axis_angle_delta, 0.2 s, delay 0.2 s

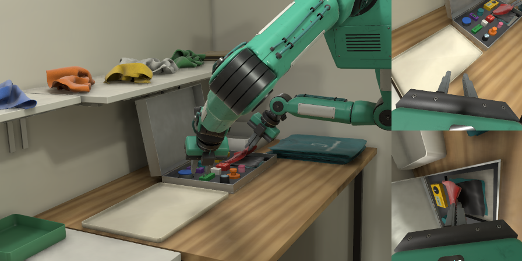R 564 -306 78, 61 3 -79, -79 -2 -61, 2. L 461 240 153, 47 -45 -76, -76 -64 -9, 30. Base. Camera -279 1518 585, 50 -84 -21, -87 -50 -4

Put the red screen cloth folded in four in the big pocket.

right position: -1.8 0.1 -1.3; rotation: 0.06 -1.00 0.00 3.2; gripper: 0.0
left position: 0.0 0.0 0.0
base: 0.0 0.0 0.0
